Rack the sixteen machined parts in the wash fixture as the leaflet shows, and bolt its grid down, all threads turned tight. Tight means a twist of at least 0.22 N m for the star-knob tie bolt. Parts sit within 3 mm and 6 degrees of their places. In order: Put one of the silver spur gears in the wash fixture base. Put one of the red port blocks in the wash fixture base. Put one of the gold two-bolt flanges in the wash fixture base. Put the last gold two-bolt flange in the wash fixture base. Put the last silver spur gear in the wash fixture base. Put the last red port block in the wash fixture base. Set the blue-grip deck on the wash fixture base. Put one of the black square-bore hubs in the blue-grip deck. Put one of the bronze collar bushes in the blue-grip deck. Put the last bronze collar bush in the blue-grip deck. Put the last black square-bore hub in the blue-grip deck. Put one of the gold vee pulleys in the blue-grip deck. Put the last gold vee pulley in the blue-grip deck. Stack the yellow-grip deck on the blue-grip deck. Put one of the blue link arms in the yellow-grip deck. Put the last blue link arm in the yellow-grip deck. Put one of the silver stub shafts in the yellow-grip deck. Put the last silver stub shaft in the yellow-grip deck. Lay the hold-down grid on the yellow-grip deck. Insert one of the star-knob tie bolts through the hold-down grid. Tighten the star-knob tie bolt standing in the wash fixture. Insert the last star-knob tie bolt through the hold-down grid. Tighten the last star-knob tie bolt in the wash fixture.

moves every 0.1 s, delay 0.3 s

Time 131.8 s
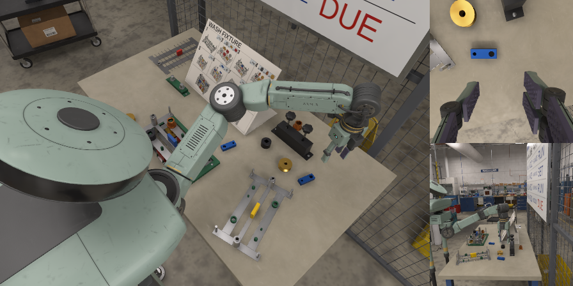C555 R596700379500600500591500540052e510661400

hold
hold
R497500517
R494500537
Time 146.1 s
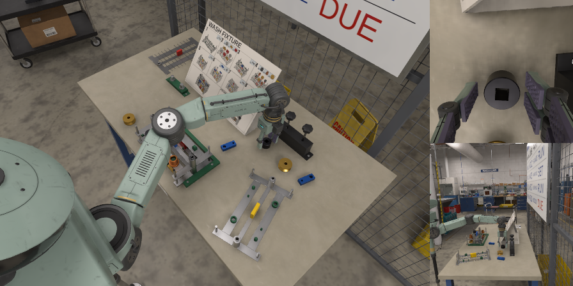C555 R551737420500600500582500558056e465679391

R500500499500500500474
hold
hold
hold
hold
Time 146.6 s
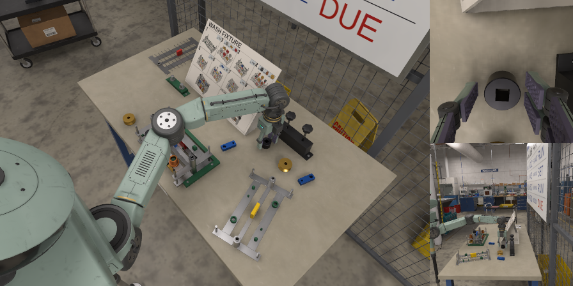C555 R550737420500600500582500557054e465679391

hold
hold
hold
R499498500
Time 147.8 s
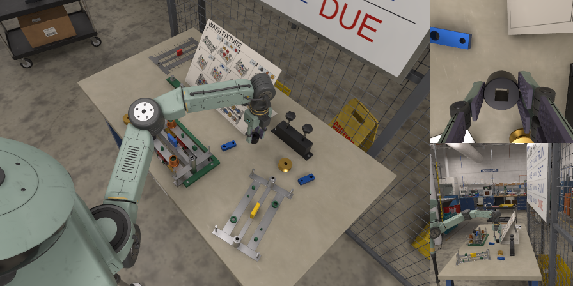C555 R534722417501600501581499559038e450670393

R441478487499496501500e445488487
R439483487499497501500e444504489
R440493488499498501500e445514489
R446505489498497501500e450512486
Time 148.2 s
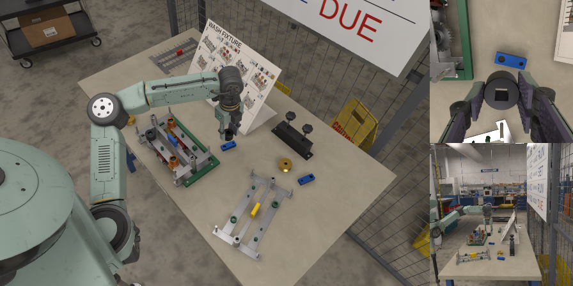C555 R508711411500600501577499564038e424662390

R463516492e465510489
R481523496499499500500
R493517499
hold
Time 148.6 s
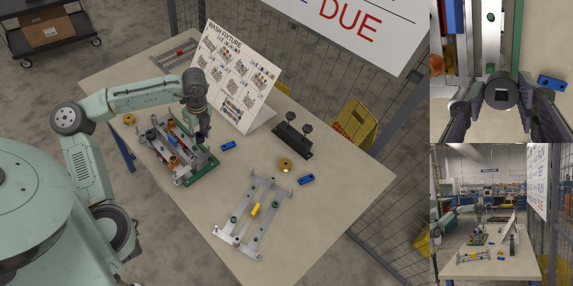C555 R484710406500600500574500567038e400664384

R500499500
hold
hold
hold
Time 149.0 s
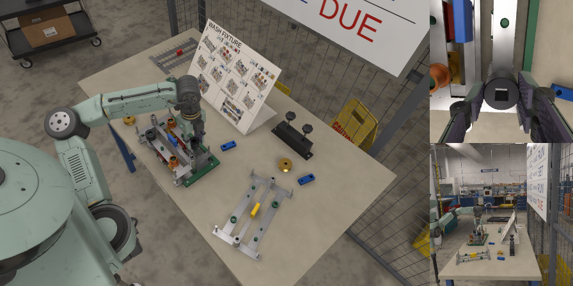C555 R481716405500600500574500567038e394668383

R499500500
R499503500
R500505500
R500505500
R500505500
R500505500
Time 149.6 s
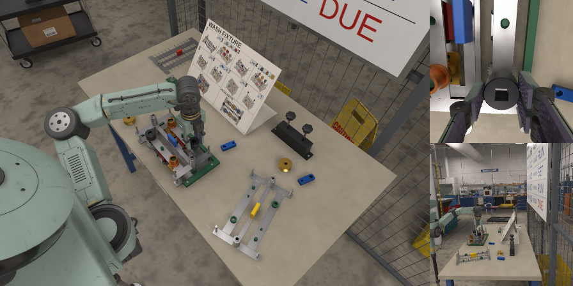C555 R481717405500600500574500567038e394669383

R500505499
R500505500
R500505500
R500505500
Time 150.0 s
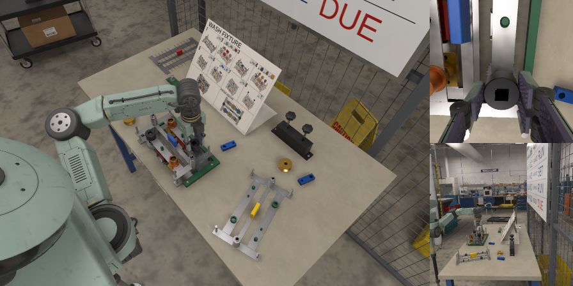C555 R481719405500600500574500567038e394670384

R500505500
R500504500
R499502500
hold
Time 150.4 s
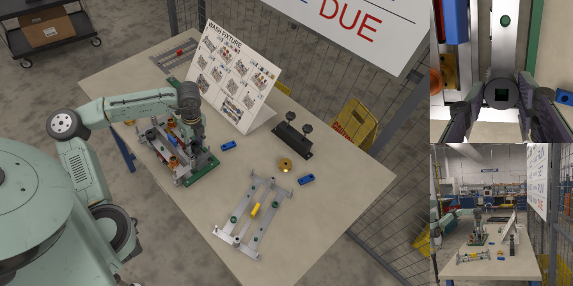C555 R481722405500600500574500567038e394671384

hold
R500501500500500501527
hold
hold
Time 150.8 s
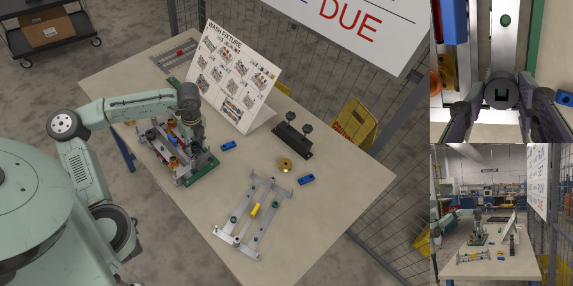C555 R481723405500600500574500567038e393672384

hold
hold
hold
R499496501e499495498
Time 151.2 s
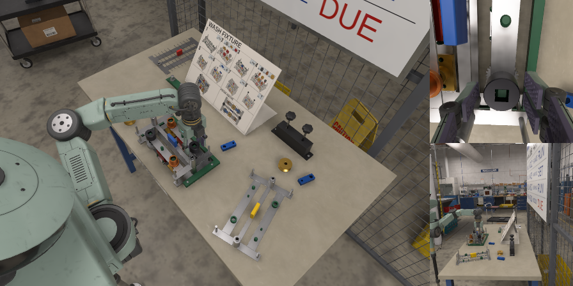C555 R481723405500600500574500567058e394672384

R496482502500499500500e498489495
R489471507500497500500e494487492
R472470519500490500500e483489486
R456475529500483500500e476492482
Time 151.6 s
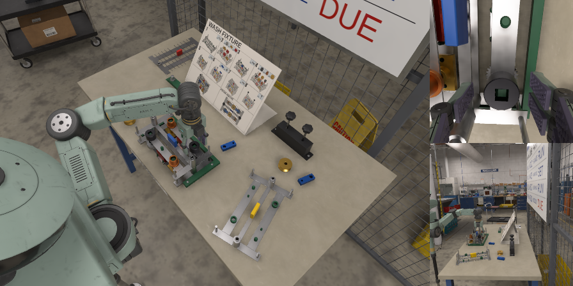C555 R481721406500600500574500567065e394671384

R448480533500479500500e474494480
R446484534500476500500e478494481
R447490535500474500500e481496483
R445496536500472501500e484498485
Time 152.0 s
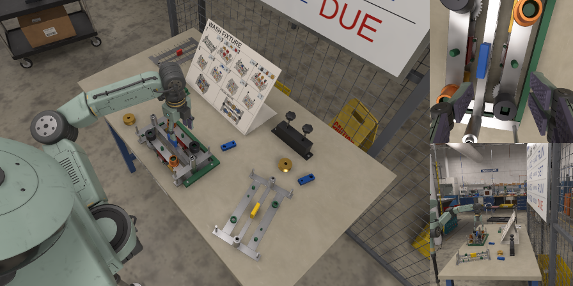C555 R466709415500600500560500580065e387666378

R444505536500471501500e486501488
R446512535501472501500e488505491
R447518534501473501500e491508495
R450523533501475500500e493511498
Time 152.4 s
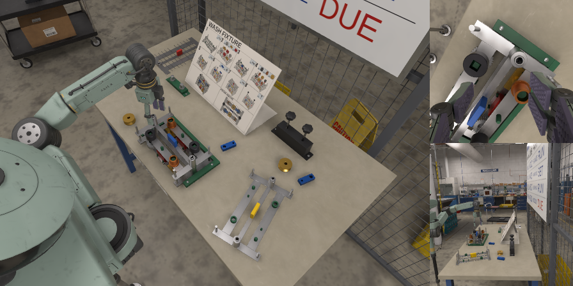C555 R442706431500600499523501597065e379665371

R452529531501477500500e494514501
R460532527501481501500e496516503
R474534518500487501500e497516503
R490529508501493501500
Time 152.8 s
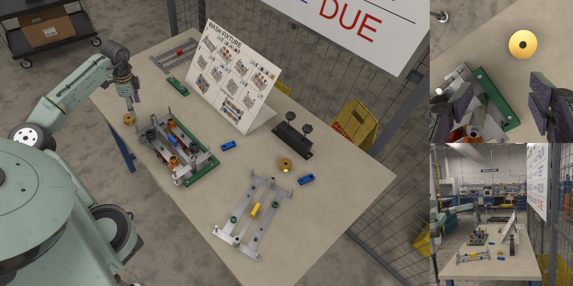C555 R419714445501600500483501599065e374668368

R497517503501497501500
hold
hold
hold
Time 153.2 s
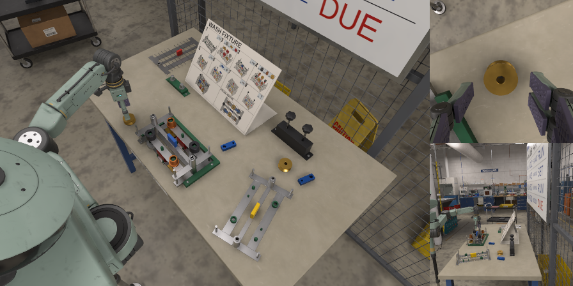C555 R409727452500600500466500594065e373675370

hold
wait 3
R501512499
R501524499
R501527499
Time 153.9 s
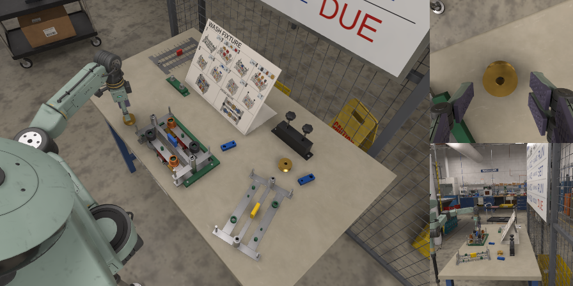C555 R409727452500600500466500594065e373676370

R500522500e497508499
R500513499
R500504500
hold
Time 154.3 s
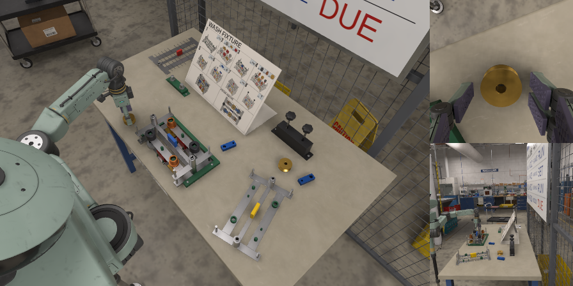C555 R409735452500600500466500594065e371680370

R500500500
R500500500500500500474
hold
hold
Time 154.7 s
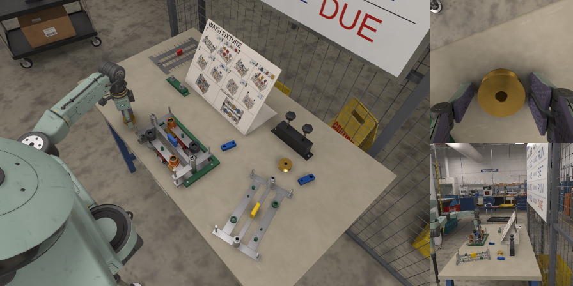C555 R409739452500600500466500594065e371681370

hold
hold
hold
hold
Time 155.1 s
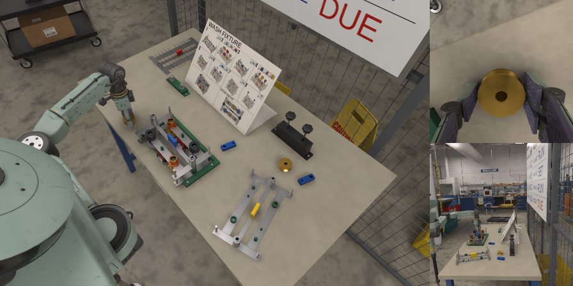C555 R409739451500600500466500594049e371681370

hold
R501497499
R503484497
R506467494
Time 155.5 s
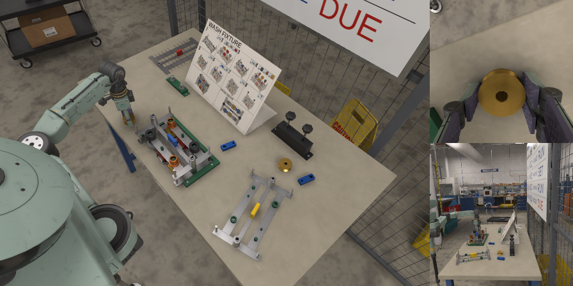C555 R409739451500600500466500594048e371681370

R512452487500499500500e502475494
R519447479500498500500e502470491
R525449472500498500500e502471489
R530455467499498500500e502474489
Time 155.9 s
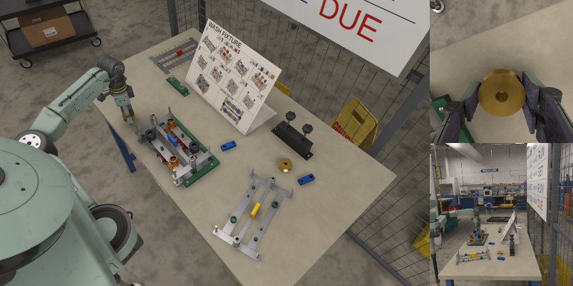C555 R411729449500600500466500594048e371678369

R535468461499497500500e500480489
R540482456499497500500e498487490
R542496453499498499500e497503498
R543505453499498499500e497507501
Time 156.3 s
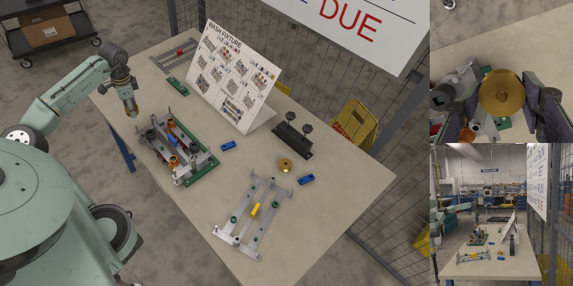C555 R423708436500600501463499593048e372665364

R540513455499497499500e501502502
R537518459e503500503
R527523470499499499500e502504504
R514524484e500507504
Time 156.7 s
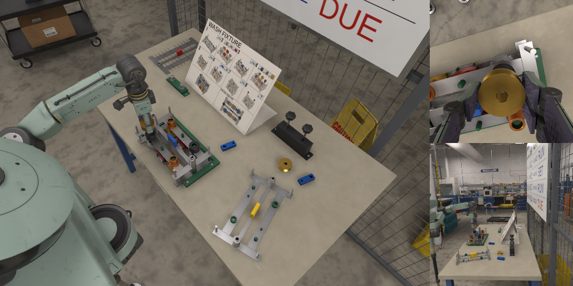C555 R441708416499600501459499591048e371664362

R506516493
R502505498
hold
hold
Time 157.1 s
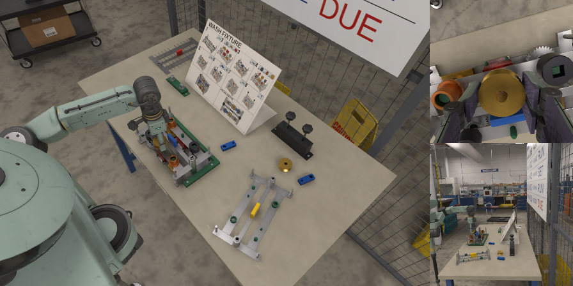C555 R451717405500600500458500591048e371665363

hold
R500501500
R500504499
R500505499
R500505499
R500505500
